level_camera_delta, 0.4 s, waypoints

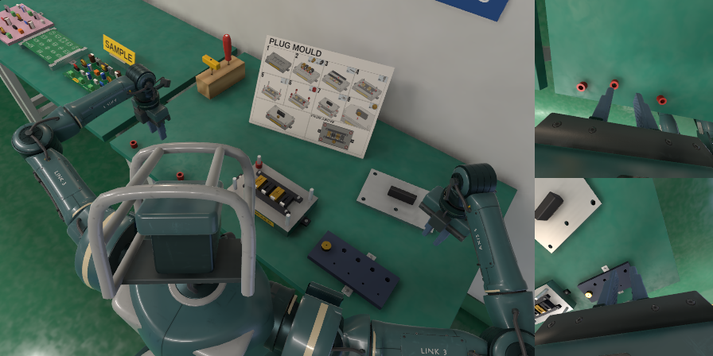R 400 760 428, 0 100 -1, 61 -1 -79, 21. L -322 839 828, 1 100 3, 77 1 -64, 36. Base. Camera 944, 2 79 61, 100 -2 0

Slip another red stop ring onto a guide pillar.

R500500500500500500500 L500500500 B500491511
